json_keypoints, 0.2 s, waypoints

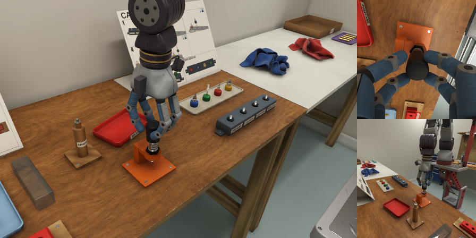R 646 193 138, 1 0 -100, -98 -20 -1, 22, tips 19 -20 146, 18 18 146, -18 18 146, -18 -18 146. Camera 272 513 500, 56 -60 -57, -69 -72 8
{"arm": {"points": [645.1, 193.0, 257.7, 666.6, 197.6, 137.9, 625.3, 189.2, 137.6], "thumb": [19.4, -19.6, 146.4], "index": [18.4, 18.5, 146.1], "middle": [-18.4, 18.0, 146.1], "ring": [-18.4, -17.7, 146.1]}}

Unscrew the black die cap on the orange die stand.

{"arm": {"points": [644.4, 193.2, 256.9, 670.4, 190.2, 137.1, 620.2, 196.4, 136.7], "thumb": [18.3, -21.9, 146.9], "index": [18.4, 24.2, 147.0], "middle": [-18.4, 22.3, 146.6], "ring": [-18.4, -23.1, 146.7]}}
